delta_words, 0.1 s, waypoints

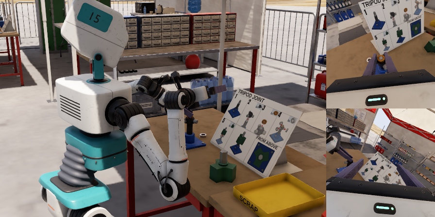R 173 401 1438, 52 13 85, 82 -36 -45, 128. L 127 587 1722, 82 57 2, 2 0 -100, 29. Base. Camera 743, 0 31 95, 100 0 0

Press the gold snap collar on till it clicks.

R left 1 up 1 tipaway 0 L right 0 tipaway 0 open 14 B500500500
